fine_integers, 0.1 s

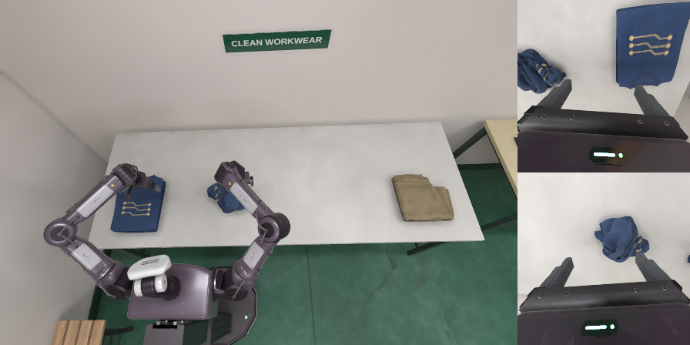R 523 -215 343, 9 1 -100, -18 98 0, 108. L 519 245 342, 8 -1 -100, 17 99 0, 109. Base. Camera 6 -362 1554, 44 4 -90, 1 -100 -4
52264,-21460,34267,-2769,30416,81,10786,51934,24475,34170,2560,30467,-89,10871,0,0,0

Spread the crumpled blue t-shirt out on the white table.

52266,-21523,34255,-2767,30414,106,10786,51937,24414,34185,2562,30467,-65,10871,-12,2239,-13
